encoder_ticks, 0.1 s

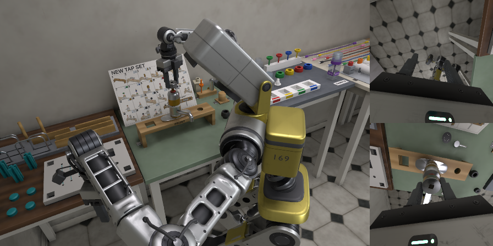R joints 132 48 -104 98 -61 103 -107, 406 -232 1043, 0 0 -100, -40 -92 -1, 43. L joints 124 77 -99 107 105 -110 -131, 360 380 980, 0 0 -100, 29 -96 0, 65. Torso joints 285. Base. Camera -19 720 1535, 31 -77 -56, -94 -32 -8
3545,2600,861,3160,1358,3223,831,43,3459,2925,919,3271,3241,792,559,65,285,0,0,2048

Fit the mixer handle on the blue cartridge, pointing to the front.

3536,2606,858,3174,1349,3212,837,37,3459,2925,919,3271,3241,792,559,65,285,0,0,2048
